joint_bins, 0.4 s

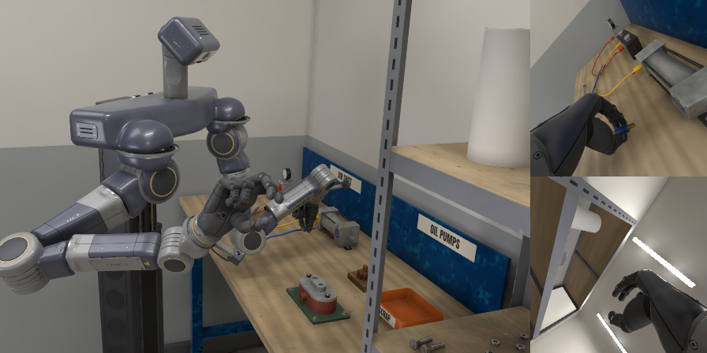R joints -64 -64 78 128 92 42 -82, 422 -418 467, 79 -59 19, 17 50 85, 26, tips 15 27 124, 24 68 125, 7 68 125, -10 40 66, -21 39 60. L joints 8 16 33 105 -50 -111 69, 262 484 84, -1 -1 -100, 67 -74 0, 9, tips 14 -32 124, 23 -54 125, 6 -57 124, -11 -43 56, -22 -42 51. Torso joints 654. Base. Camera 670 -1157 745, -31 91 -28, 94 33 3

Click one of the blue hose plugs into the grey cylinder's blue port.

129 128 128 128 128 128 129 68 128 128 128 128 128 128 128 128 128 128 128 128 128 128 128 142 157 128 76 118 148 143 0 128 128 128 128 128 128 128 128 128 128 128 128 128 128 128 128 128 128 128
